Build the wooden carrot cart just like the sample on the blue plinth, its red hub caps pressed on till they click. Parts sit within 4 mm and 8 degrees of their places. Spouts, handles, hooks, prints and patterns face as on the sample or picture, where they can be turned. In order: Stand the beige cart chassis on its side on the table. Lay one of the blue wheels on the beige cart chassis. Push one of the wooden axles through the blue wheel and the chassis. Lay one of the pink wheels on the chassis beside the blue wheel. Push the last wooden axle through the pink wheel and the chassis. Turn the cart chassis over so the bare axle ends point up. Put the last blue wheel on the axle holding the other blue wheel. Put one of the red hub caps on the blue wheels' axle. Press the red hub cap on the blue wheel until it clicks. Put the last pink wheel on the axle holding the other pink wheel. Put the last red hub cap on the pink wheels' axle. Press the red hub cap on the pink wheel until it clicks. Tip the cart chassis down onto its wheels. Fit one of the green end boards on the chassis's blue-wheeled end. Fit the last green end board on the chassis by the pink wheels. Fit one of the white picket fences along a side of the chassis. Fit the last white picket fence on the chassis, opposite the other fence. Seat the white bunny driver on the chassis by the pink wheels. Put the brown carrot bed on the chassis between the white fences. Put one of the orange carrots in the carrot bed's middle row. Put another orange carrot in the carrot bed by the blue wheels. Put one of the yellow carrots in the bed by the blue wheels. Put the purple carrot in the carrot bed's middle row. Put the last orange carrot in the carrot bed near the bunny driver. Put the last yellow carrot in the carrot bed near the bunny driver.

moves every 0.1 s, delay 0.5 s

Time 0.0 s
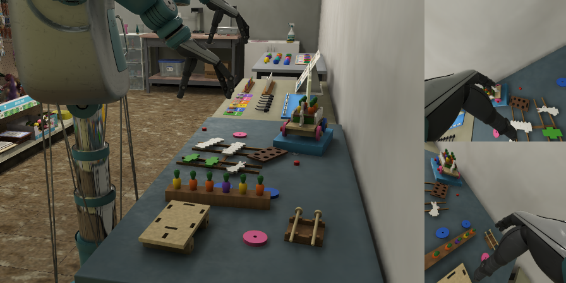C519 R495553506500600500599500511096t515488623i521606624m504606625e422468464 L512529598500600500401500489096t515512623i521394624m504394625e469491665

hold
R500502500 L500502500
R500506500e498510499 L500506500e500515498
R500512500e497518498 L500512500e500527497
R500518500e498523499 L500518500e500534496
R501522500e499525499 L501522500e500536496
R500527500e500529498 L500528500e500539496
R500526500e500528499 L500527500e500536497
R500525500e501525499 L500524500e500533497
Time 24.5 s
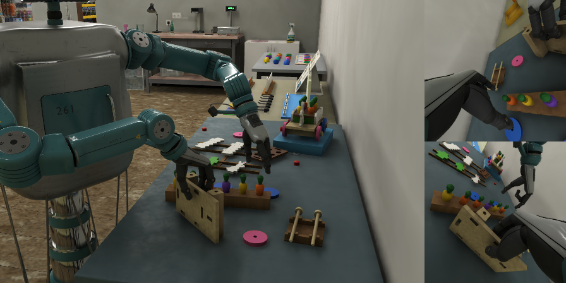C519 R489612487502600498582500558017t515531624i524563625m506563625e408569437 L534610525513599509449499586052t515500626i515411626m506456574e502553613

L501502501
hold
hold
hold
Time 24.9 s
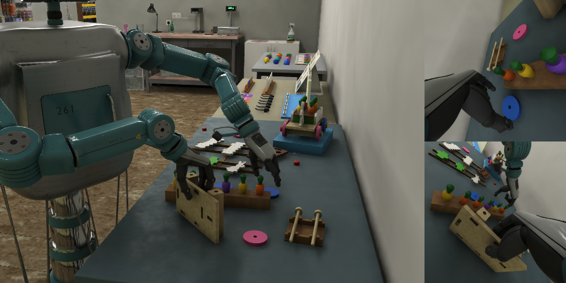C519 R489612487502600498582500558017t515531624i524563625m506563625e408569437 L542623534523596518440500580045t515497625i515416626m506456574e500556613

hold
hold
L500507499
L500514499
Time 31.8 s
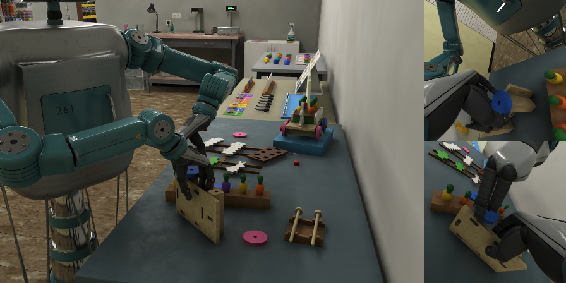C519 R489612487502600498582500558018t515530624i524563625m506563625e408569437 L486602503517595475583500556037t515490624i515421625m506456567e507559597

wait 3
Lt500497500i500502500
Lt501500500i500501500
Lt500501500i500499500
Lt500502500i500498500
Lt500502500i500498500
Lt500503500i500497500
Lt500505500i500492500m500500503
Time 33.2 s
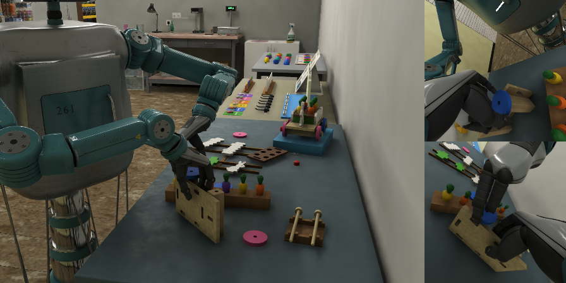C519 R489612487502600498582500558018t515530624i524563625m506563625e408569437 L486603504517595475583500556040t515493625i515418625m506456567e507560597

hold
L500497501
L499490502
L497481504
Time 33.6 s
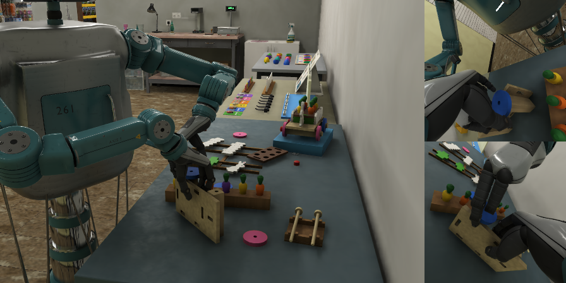C519 R489612487502600498582500558018t515530624i524563625m506563625e408569437 L486603504517595475583500556047t515496625i515411625m506457572e507560597

L495471506
L502470509500497501500t500495500i500506500
L516475512500490503500t500490500i500512500
L530487514500483505500t500489500i500512500
L542501514499477507500t500490500i500512500
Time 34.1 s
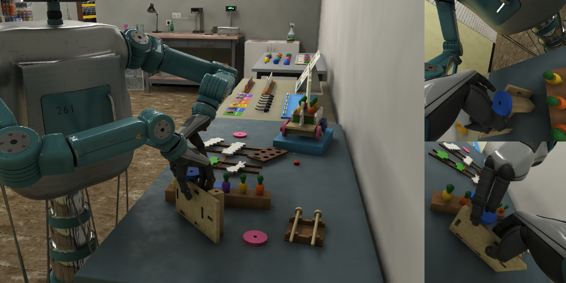C519 R489612487502600498582500558018t515530624i524563625m506563625e408569437 L486601504517595475583500556048t515496624i515411625m506457574e507559597

L546511512499474508500t500491500i500505500
L545514509499473508500t500491500i500505500
L541513505499472507500t500501500
L538512501499472507500t501500499i501507499m500500498
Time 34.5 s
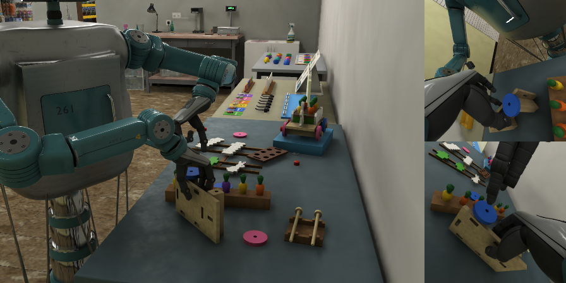C519 R489612486502600498582500558018t515530624i524563625m506563625e408569437 L487590508517596476579502561040t515492625i515417625m506457574e507553602

L535511498499473508500t500497500i500502500m500500501
L533511497499473508500t500495500i500502500m500499500
L532511496499473507500t500499500i500499500m500500501
L532510496499473507500t500499500i500501500e502503496
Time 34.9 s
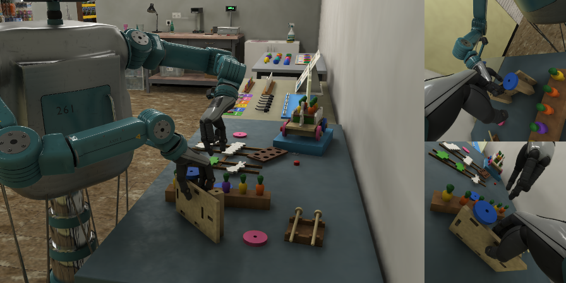C519 R489612487502600498582500558018t515530624i524563625m506563625e407569437 L507593513513597481547511588021t515479625i515428625m506457574e503547613

L532510496499473507500i500499500
L533510496498472507500
L532511496498472508500
L532511496499473508500
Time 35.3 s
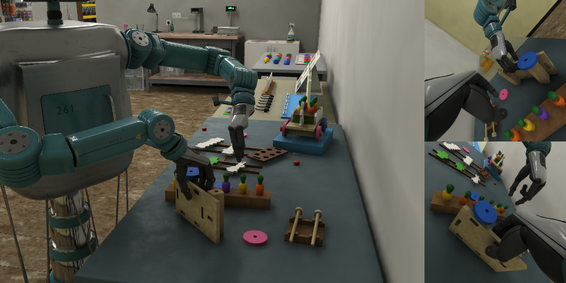C519 R489612487502600498582500558018t515530624i524563625m506563625e408569437 L520597513510598484513515598019t515477624i515431625m507457574e503548613

L531512495499473508500
L529513493499473507500
L526516490499472507500
L523518486499472507500
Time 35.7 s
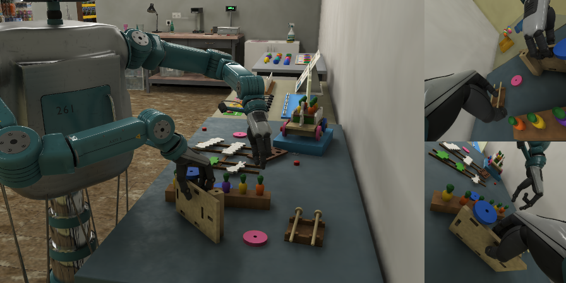C519 R489612487502600498582500558018t515530624i524563625m506563625e408569437 L534602512505599485472516595018t515477624i515430625m507457574e504551610

L520522483499473508500
L517525480499473508500
L512522481499477506500
L507515486500484504500
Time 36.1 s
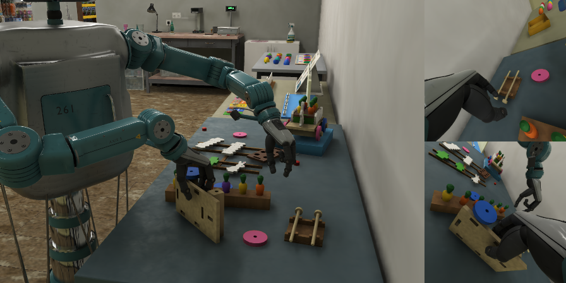C519 R489612487502600498582500558018t515530624i524563625m506563625e408569437 L547607510499599484436512576018t515477624i515430625m507457574e505557604

L504507492500491502500
hold
L500501499
hold
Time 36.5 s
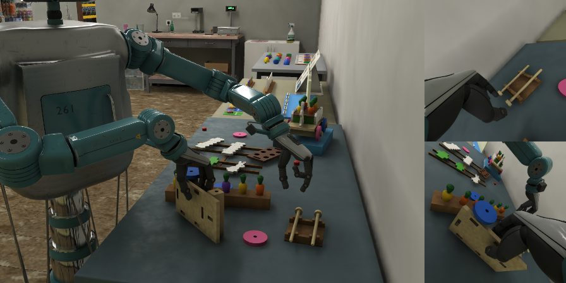C519 R489612487502600498582500558018t515530624i524563625m506563625e408569437 L556617502494598481409502541018t515477624i515430625m507457574e506568587

hold
hold
hold
hold
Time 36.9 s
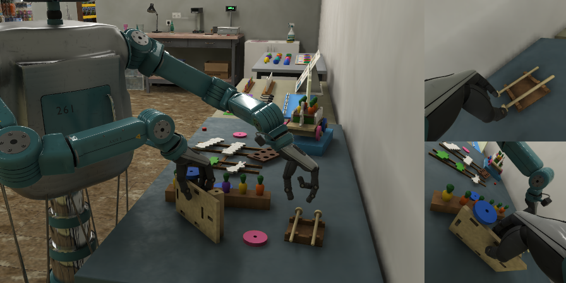C519 R489612487502600498582500558018t515530624i524563625m506563625e408569437 L558620499493598480405500530018t515477624i515430625m507457574e506570583

L500507501
L500514501
L500518500
L500518499e498503497
L500514500
L500507500
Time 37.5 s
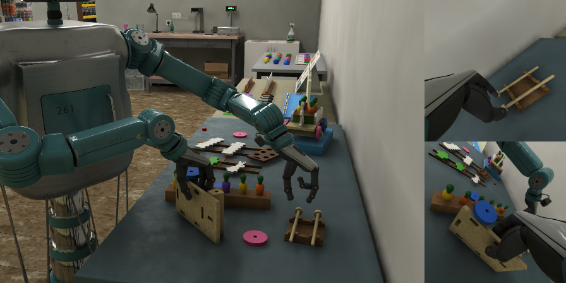C519 R489612487502600498582500558018t515530624i524563625m506563625e408569437 L558620499494598480405500531018t515477624i515430625m507457574e506570583

L500503500
hold
hold
L500500500t500497500i500502500
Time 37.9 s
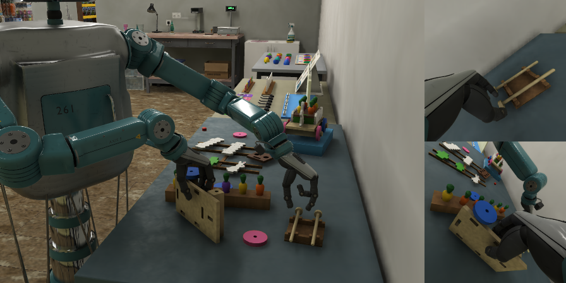C519 R489612487502600498582500558018t515530624i524563625m506563625e407569437 L558628499494598480405500531018t515477624i515430625m507457574e505572582

Lt500495500i500504500
Lt500495500i500504500
Lt500495500i500504500
Lt500496500i500504500
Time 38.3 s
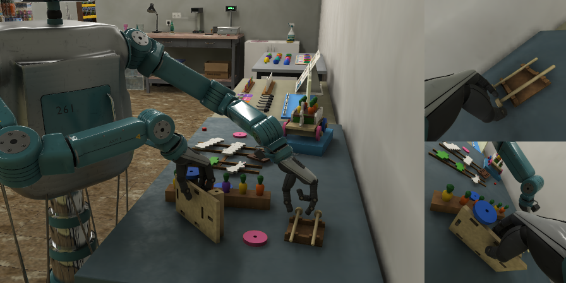C519 R489612487502600498582500558018t515530624i524563625m506563625e407569437 L558629499494598480405500531018t515476624i515430625m507457574e504572581

Lt500496500i500504500
Lt500496500i500504500
Lt500499500i500501500
Lt500495498i501505498m500500499
Lt500491497i501509497m500500497
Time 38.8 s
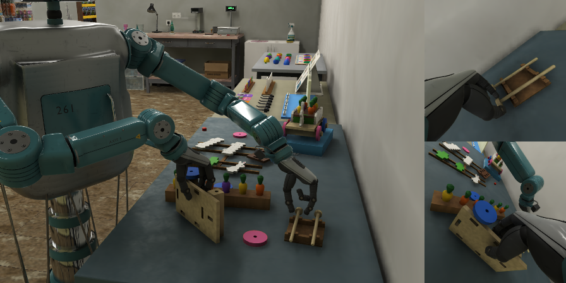C519 R489612487502600498582500558018t515530624i524563625m506563625e407569437 L558629499494598480405500531009t515470624i515435625m507457574e504572581

Lt500490497i501510497
Lt501490497m500500497
Lm500500497
Lm500500497
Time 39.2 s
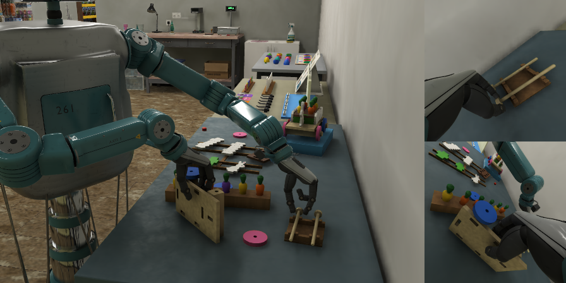C519 R489612487502600498582500558018t515530624i524563625m506563625e407569437 L558629499494598480405500531007t515469625i515436626m507457574e504572581

Lm500500497
hold
L499496500m500500497
L499489500
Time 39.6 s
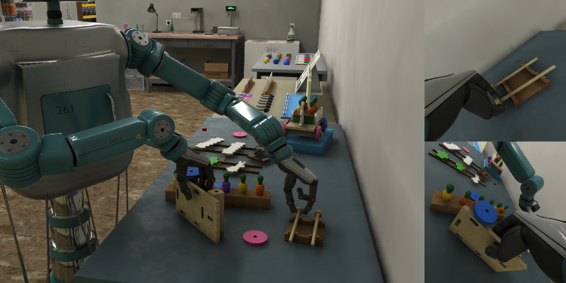C519 R489612487502600498582500558018t515530624i524563625m506563625e407569437 L558629499494598480405500531005t515467624i515438625m507457570e504572581

L499479500500501500500m500500497
L497468500500504499500
L494458501501507499500
L491451501501511499500m500499499
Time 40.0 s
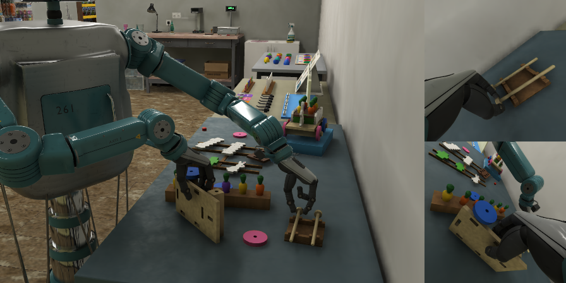C519 R489612487502600498582500558018t515530624i524563625m506563625e407569437 L558629499494598480405500531005t515467624i515438625m507457567e504572581

L489448501501514499500
L488447501501515498500
L488447500501514498500
L488447500501514499500
